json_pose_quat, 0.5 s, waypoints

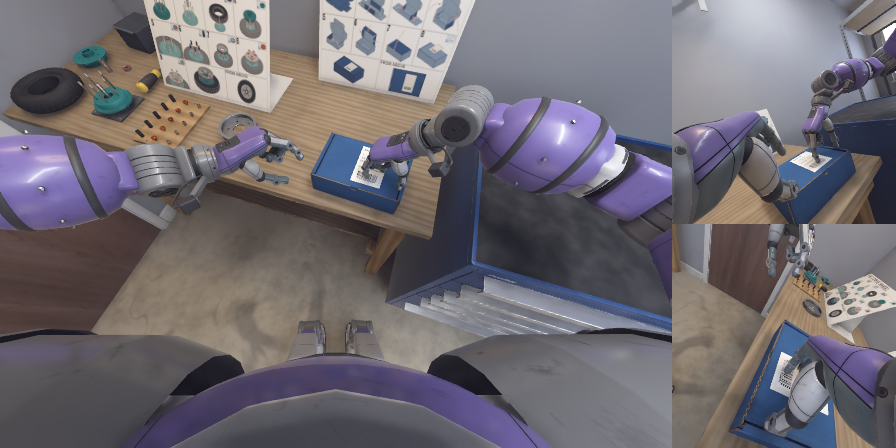R 400 -113 86, -3 -8 -100, 45 89 -8, 45, tips 15 6 124, 15 87 126, 6 44 74, -10 41 66. L 376 93 164, 12 -65 -75, -58 57 -59, 26, tips 15 -18 124, 15 -75 125, 7 -44 74, -10 -40 66. Base. Head 0 66. Camera 80 0 537, 41 0 -91, 0 -100 0
{"right": {"position": [0.400, -0.113, 0.086], "rotation": [0.008, -0.232, -0.972, 0.041], "gripper": 0.045, "thumb": [0.015, 0.006, 0.124], "index": [0.015, 0.087, 0.126], "middle": [0.006, 0.044, 0.074], "ring": [-0.010, 0.041, 0.066]}, "left": {"position": [0.376, 0.093, 0.164], "rotation": [0.051, 0.306, -0.884, 0.349], "gripper": 0.026, "thumb": [0.015, -0.018, 0.124], "index": [0.015, -0.075, 0.125], "middle": [0.007, -0.044, 0.074], "ring": [-0.010, -0.040, 0.066]}, "base": [0.000, 0.000, 0.000], "head": [-0.001, 1.149]}

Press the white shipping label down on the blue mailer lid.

{"right": {"position": [0.405, -0.176, 0.137], "rotation": [0.004, -0.248, -0.969, 0.018], "gripper": 0.046, "index": [0.015, 0.089, 0.125]}, "left": {"position": [0.377, 0.093, 0.164]}}
